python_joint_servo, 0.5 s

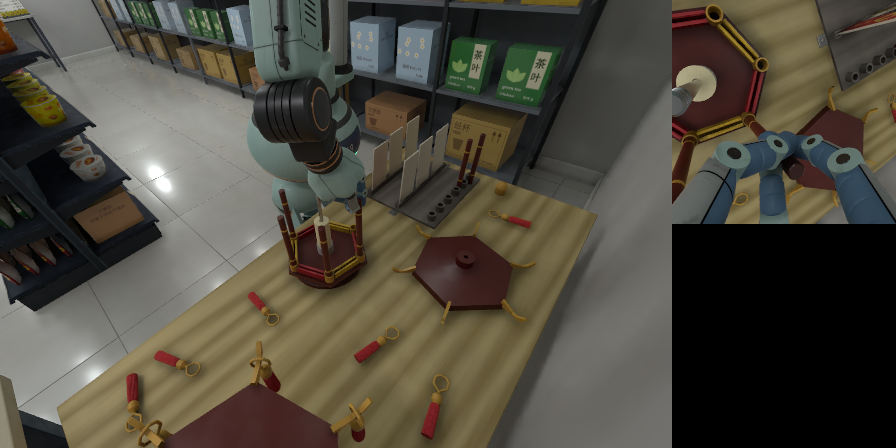R joints 51 35 114 25 53 -102, 282 -242 183, 1 45 -89, 86 46 24, 3, tips 0 4 144, -2 13 147, -6 -10 145. Torso joints 318. Base. Camera 544 -612 562, -47 55 -69, 81 59 -8
arm.servo_j([0.889, 0.606, 1.985, 0.441, 0.928, -1.780])
arm.gripper.move(0.003)
arm.move_thumb(0.000, 0.004, 0.144)
arm.move_index(-0.002, 0.013, 0.147)
arm.move_middle(-0.006, -0.010, 0.145)
torso.move(0.318)
base.move(0.000, 0.000, 0.000)

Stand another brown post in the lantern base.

arm.servo_j([0.888, 0.624, 1.985, 0.447, 0.911, -1.788])
arm.gripper.move(0.044)
arm.move_thumb(0.000, 0.024, 0.128)
arm.move_index(-0.030, -0.017, 0.115)
arm.move_middle(0.029, -0.017, 0.117)
